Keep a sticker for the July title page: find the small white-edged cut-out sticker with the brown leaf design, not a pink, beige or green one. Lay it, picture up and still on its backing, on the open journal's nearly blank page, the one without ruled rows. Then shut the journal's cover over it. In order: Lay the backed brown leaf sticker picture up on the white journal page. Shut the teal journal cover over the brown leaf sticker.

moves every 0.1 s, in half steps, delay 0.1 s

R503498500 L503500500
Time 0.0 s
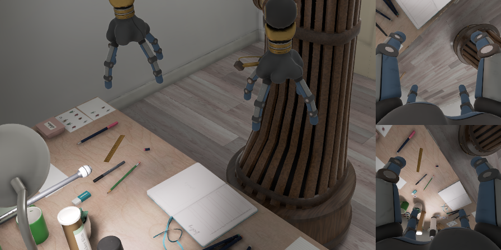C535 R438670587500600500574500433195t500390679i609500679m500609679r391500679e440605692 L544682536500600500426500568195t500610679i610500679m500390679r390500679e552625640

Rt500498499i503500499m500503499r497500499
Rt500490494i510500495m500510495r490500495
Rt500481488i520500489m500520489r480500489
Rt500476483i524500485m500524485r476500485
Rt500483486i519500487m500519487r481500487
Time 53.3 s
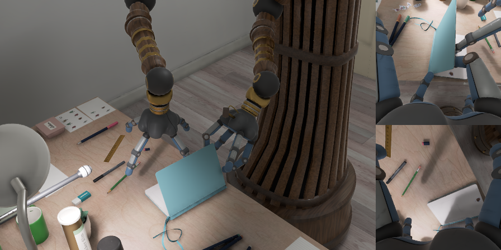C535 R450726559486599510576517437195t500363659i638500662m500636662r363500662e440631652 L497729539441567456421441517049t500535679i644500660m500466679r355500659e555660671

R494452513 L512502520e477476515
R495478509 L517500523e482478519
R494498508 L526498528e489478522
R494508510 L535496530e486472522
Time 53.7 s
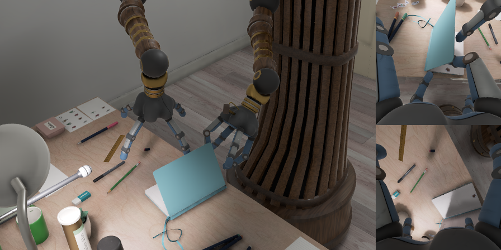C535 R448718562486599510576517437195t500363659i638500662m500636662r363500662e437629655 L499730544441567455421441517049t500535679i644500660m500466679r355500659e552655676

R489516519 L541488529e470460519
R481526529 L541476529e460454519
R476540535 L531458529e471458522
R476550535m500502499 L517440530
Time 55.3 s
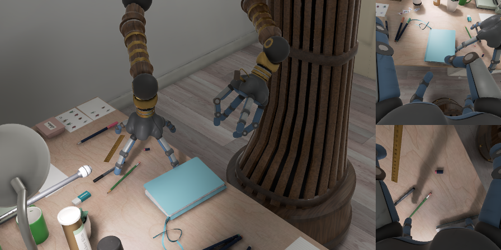C535 R437745576486598511576517437195t500363659i638500662m500640661r363500662e439640666 L508710556441567456421441517049t500535679i644500660m500466679r355500659e544637688

R498500506m500500499
R498498509m500499500
R495490512m500499500
R489478517
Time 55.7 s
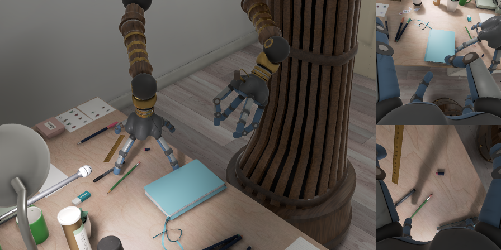C535 R436745577487599511576517437195t500363659i638500662m500639661r363500662e438640668 L508711556441567456421441517049t500535679i644500660m500466679r355500659e543637688

R483460523m500499500
R482440527
R482436527
R488448521
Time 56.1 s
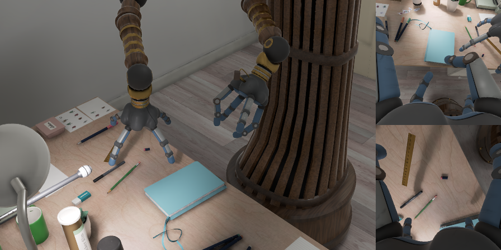C535 R432735583486599510576517437195t500363659i638500662m500636663r363500662e432636676 L508710556441567456421441517049t500535679i644500660m500466679r355500659e544637688

R492466512m500502499
R499486504
hold
R503498500
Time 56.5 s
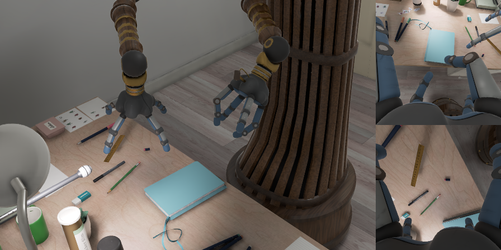C535 R431729585486599511576517437195t500363659i638500662m500638662r363500662e431634678 L508710556441567456421441517049t500535679i644500660m500466679r355500659e543637688

Re497492495
hold
hold
hold
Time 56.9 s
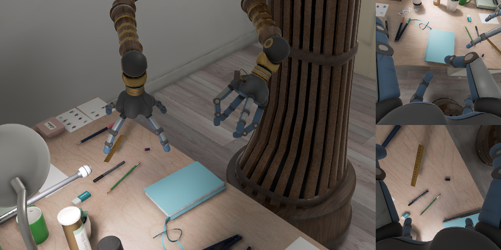C535 R431729585486598511576517437195t500363659i638500662m500638662r363500662e430633678 L508710556441567456421441517049t500535679i644500660m500466679r355500659e543637688

hold
hold
hold
hold
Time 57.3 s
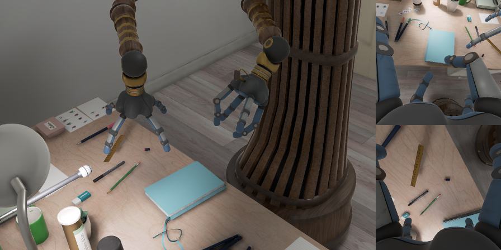C535 R431729585486598511576517437195t500363659i638500662m500638662r363500662e430633678 L508710556441567456421441517049t500535679i644500660m500466679r355500659e543637688

hold
hold
hold
hold
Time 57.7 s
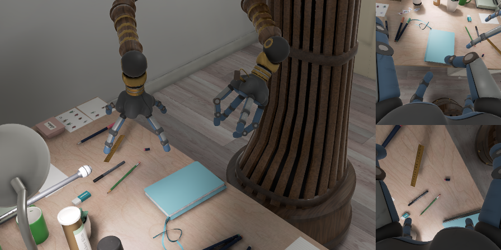C535 R431729585486598511576517437195t500363659i638500662m500638662r363500662e430633678 L508710556441567456421441517049t500535679i644500660m500466679r355500659e543637688

done
